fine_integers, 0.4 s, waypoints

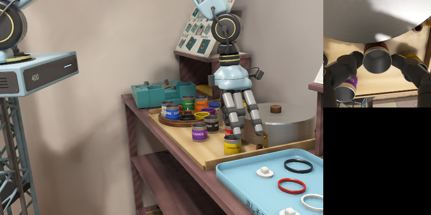R 702 82 70, 3 -6 -100, 35 -93 7, 41, tips 0 -33 176, 30 111 168, 0 31 178, -30 110 168. Camera 700 -925 402, -20 95 -26, 98 18 -7
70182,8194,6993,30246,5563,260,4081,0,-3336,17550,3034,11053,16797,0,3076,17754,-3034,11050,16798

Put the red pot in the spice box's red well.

66544,13308,12209,29952,6857,230,2581,0,-2153,17267,3034,9783,17573,0,1358,17244,-3034,9769,17578
